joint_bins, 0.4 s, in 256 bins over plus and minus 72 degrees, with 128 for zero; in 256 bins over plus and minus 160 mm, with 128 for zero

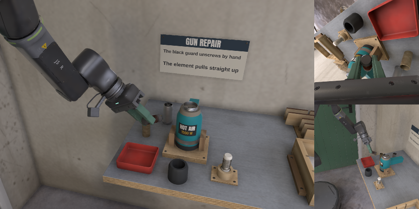R joints 24 51 95 -70 42 76, 514 -374 142, -4 -66 -75, 64 56 -53, 23. Torso joints 471. Camera -99 -324 539, 87 -11 -49, -12 -99 1

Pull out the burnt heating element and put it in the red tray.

125 134 134 119 124 209 28 128
